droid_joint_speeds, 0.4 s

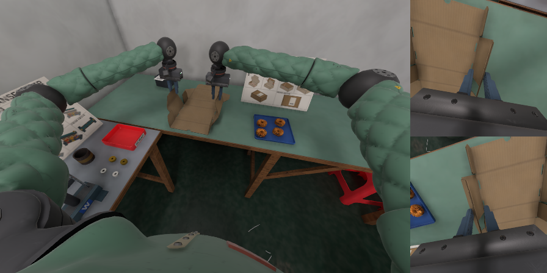R joints 90 17 -88 91 -90 93 -104, 784 102 145, -1 -1 -100, 4 100 -1, 25. L joints 77 55 -71 101 83 -100 42, 794 349 145, 0 1 -100, 4 100 1, 24. Torso joints 594. Base. Camera 140 21 551, 65 15 -75, 22 -98 0

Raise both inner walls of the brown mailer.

[0.04, 0.03, 0.02, 0.03, 0.03, 0.04, 0.00, 0.50, 0.03, 0.02, 0.03, 0.00, 0.03, -0.04, -0.02, 0.50, 0.002, 0.000, 0.000, 0.000]
